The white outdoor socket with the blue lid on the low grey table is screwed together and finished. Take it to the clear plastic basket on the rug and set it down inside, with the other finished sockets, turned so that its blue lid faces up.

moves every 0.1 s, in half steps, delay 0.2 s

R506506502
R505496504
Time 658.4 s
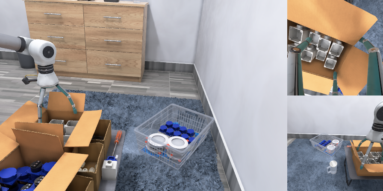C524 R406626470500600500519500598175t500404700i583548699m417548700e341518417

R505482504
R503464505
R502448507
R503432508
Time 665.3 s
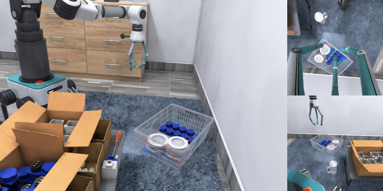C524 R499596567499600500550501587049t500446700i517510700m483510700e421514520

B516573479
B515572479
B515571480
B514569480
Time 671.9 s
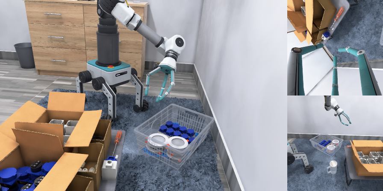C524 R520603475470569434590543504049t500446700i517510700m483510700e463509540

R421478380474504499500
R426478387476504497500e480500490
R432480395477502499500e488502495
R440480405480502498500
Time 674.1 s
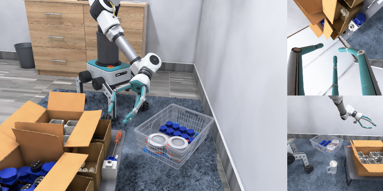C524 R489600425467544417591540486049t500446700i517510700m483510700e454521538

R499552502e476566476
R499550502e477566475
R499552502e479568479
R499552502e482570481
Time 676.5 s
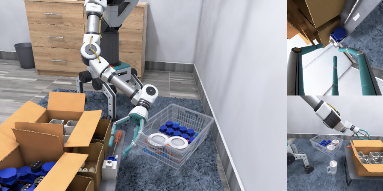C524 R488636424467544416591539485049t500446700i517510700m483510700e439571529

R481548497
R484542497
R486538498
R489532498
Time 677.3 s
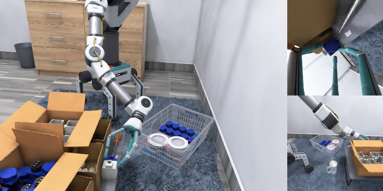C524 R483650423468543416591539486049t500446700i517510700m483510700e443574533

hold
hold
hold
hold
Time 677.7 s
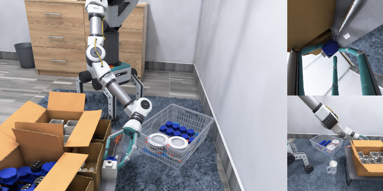C524 R482652423468544416591539486049t500447700i517510700m483510700e444575533

hold
R499498502
R497496503t500499500
R497494503
hold
R499498502t500501500
Rt500501500
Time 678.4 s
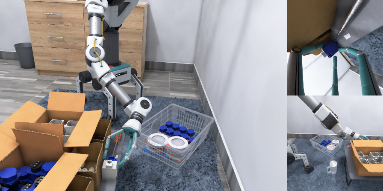C524 R482651423468544416591539486049t500446700i517510700m483510700e443575533

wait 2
Rt500517500i494497500m504498500
hold
Rt500516500
Rt500517499i496495499m502498500
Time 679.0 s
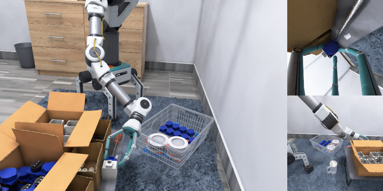C524 R482651423468544416591539486040t500455700i515509700m485509700e443574533

Rt500518498i495492498m503496499
Rt500521496i493488497m504494498
Rt500521496i492483496m505490497
Ri491479494m507487496
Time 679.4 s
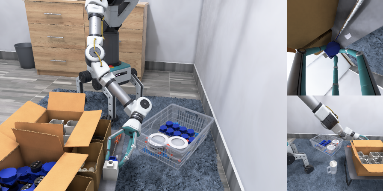C524 R482651423468543416591539486037t500461700i513511701m485511700e443574533

Rt500521496i490478493m508484495
hold
R499500502501500498500
hold
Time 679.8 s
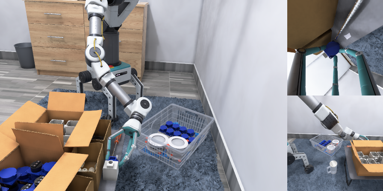C524 R482651423468543416591539486036t500460700i512509700m485510700e443574533

hold
hold
R503490503
R507478504
R513462506
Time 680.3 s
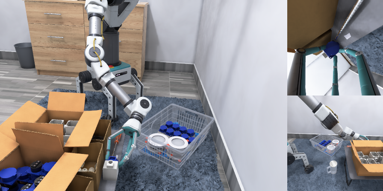C524 R482651423469544416591539486035t500460700i512509700m485510700e443574533

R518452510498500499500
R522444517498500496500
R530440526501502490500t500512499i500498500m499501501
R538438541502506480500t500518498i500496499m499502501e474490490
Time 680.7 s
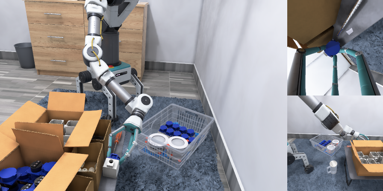C524 R484647424469544416591539486033t500460700i511508700m487507699e440574532

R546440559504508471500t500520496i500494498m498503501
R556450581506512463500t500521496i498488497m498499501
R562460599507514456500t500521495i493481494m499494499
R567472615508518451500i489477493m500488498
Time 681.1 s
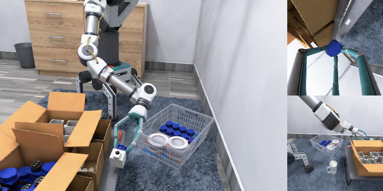C524 R490637430471548417594530485036t500466700i515513701m486512700e435572530

R570480623510520450500e502530537
R568488626511522451500
R568494629514522451500t500503500i494491499m503495499
R566500627515524452500t500506499i491486497m505492497
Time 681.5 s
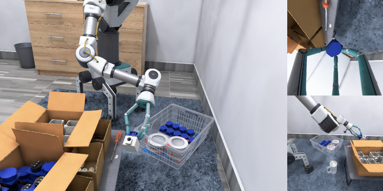C524 R502632448479559422597504477036t500467700i516513701m485512701e432576535

R566504627515526452500t500509499i491482496m507489496
R566506627516526455500t500515498i489480494m508489496e531542562
R566508627517528456500t500520497i489478493m502499500e534540564
R566508627517528456500t500521496i489478493m498506502e536538569
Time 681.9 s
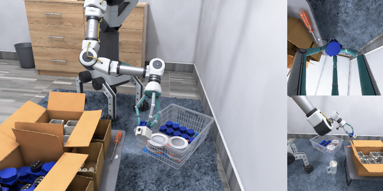C524 R514632470488570430591479463032t500463700i514511701m488504698e435583544

R565512629520530456500e539536577
R564514628520530459500t500507498i495495497m497504501
R563516625522532460500t500512497i491492496
R565516626523532462500t500516496i489490495
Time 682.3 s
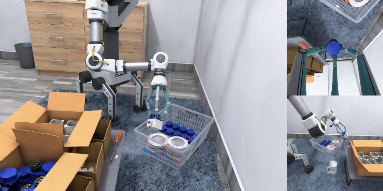C524 R524634490495578438578464449032t500464701i515510701m489505699e441590556

R565518626525532463500t500519496i487484494e541524589
R564520628526534464500t500520495i489479493e538520590
R564520628526534464500t500519496i490477493m500499500e537514591
R564522628528536466500e537510594
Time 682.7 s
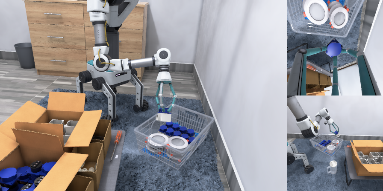C524 R537638514505586450554455428033t500466699i513514701m487508699e447595572

R565524626529536467500e536506595
R563528625529536470500e536502595
R562530624531536471500e534498594
R562530624532536472500e531494591
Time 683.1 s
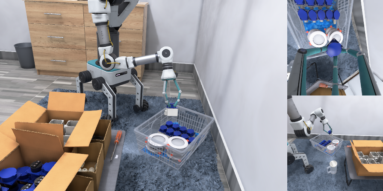C524 R549642537514591462528459413032t500467699i513514701m487509699e454597588

R562532624534536474500e530490587
R560534619532534475500e524490566
R558538615533534478500e516492543
R551540606530532481500e510496516
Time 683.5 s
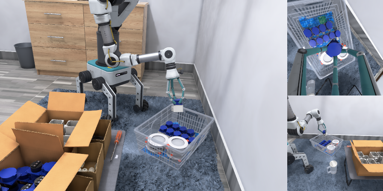C524 R560647558523594475503474403032t500467699i513514701m487509699e459596604

R547540595530528484500e509498508
R539540580526524486500e505500494
R533542566523522489500e505500494
R522544548519518490500e504498498
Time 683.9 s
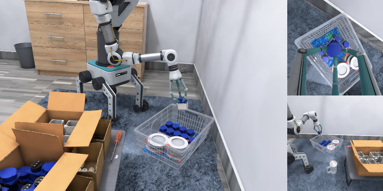C524 R570654577530594487482492402032t500467699i513514701m487509699e461596609

R515544534517514493500e505498507
R508532518
R503516508505504497500
R502504501
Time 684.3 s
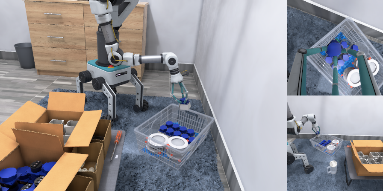C524 R575661587535594495471506405032t500467699i513514701m487509699e461595609

hold
hold
hold
hold
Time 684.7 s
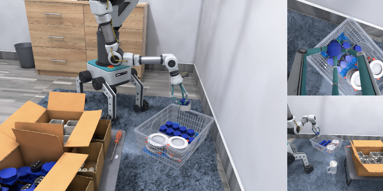C524 R576663588536593497469509405032t500467699i513514701m487509699e461595610

hold
R500502500
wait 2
R493516499499498504500
R486532498499496510500
R484554500498494517500
R492566503498492520500
R502578510499490523500e553488470
